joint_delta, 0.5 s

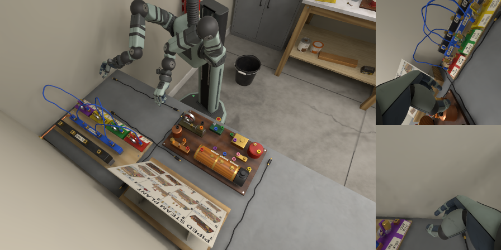R joints 136 -9 34 92 71 1 102, 612 -167 164, 79 1 -62, 2 -100 0, 14, tips 13 21 105, 13 58 105, 5 37 62, -8 34 56. L joints 157 18 38 131 66 5 16, 459 230 155, 11 29 -95, -94 -29 -20, 14, tips 13 -21 104, 13 -58 105, 5 -36 62, -9 -34 56. Torso joints 651. Base. Camera 724 846 994, -29 -43 -86, -78 62 -5

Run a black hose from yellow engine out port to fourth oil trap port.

R504501502505502500503501t500500500i500500500m500500500r500500500 L503502501504501499502501t500500500i500500500m500500500r500500500 B503502500
